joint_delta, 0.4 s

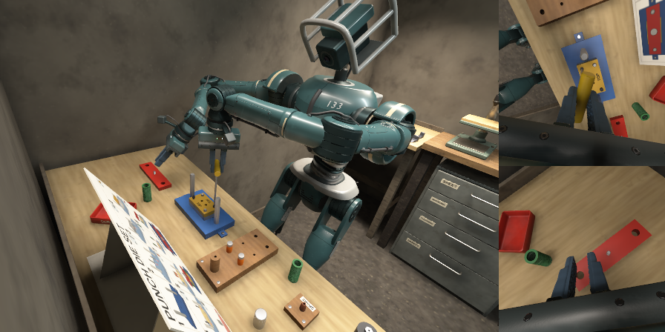R joints 75 65 -87 115 -139 76 84, 513 -340 99, 56 -27 -79, -44 -90 0, 18. L joints 99 2 -90 78 -81 92 135, 450 -66 198, 0 0 -100, 85 -52 1, 16. Torso joints 428. Base. Camera 832 463 594, -60 -62 -50, -76 64 11

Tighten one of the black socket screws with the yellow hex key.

L492500494503493492501484 B500500500
